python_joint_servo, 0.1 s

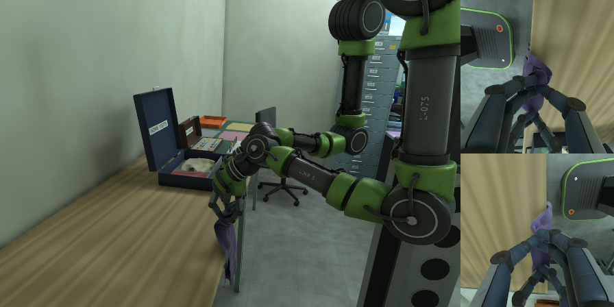R joints -36 -14 115 -24 -61 -139, 409 -28 927, 10 10 -99, -99 -1 -10, 0, tips 0 -4 145, 12 8 145, -12 6 147. L joints -32 -16 117 -22 -59 -142, 408 55 928, 10 -10 -99, 99 1 10, 0, tips 0 5 144, 12 -8 143, -12 -4 147. Torso joints 745. Base. Camera 291 768 1356, 14 -94 -31, -99 -16 5
right.servo_j([-0.623, -0.242, 2.002, -0.413, -1.058, -2.423])
right.gripper.move(0.000)
right.move_thumb(0.000, -0.004, 0.145)
right.move_index(0.012, 0.008, 0.145)
right.move_middle(-0.012, 0.006, 0.147)
left.servo_j([-0.554, -0.283, 2.038, -0.381, -1.038, -2.470])
left.gripper.move(0.000)
left.move_thumb(0.000, 0.005, 0.144)
left.move_index(0.012, -0.008, 0.143)
left.move_middle(-0.012, -0.004, 0.147)
torso.move(0.745)
base.move(0.000, 0.000, 0.000)

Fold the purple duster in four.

right.servo_j([-0.587, -0.203, 1.958, -0.382, -1.047, -2.460])
right.move_thumb(0.000, 0.026, 0.125)
right.move_index(0.012, -0.013, 0.134)
right.move_middle(-0.012, -0.019, 0.133)
left.servo_j([-0.522, -0.240, 1.995, -0.352, -1.036, -2.507])
left.move_thumb(0.000, -0.023, 0.125)
left.move_index(0.012, 0.008, 0.135)
left.move_middle(-0.012, 0.021, 0.131)
